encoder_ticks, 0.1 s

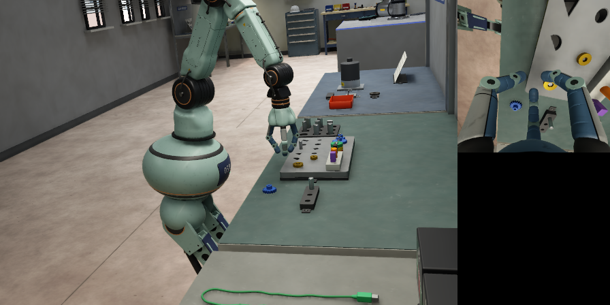R joints 22 13 129 6 31 -11, 321 -135 63, -1 1 -100, 96 -28 -1, 30, tips 0 -23 147, 20 11 146, -20 11 146. Torso joints 282. Base. Camera 627 -1763 572, -28 92 -29, 96 26 -11
2301,2201,3521,2119,2400,1920,30,0,-23,147,20,11,146,-20,11,146,282,0,0,2048

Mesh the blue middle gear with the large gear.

2384,2230,3496,2129,2396,1846,30,0,-23,147,20,11,146,-20,12,146,282,0,0,2048
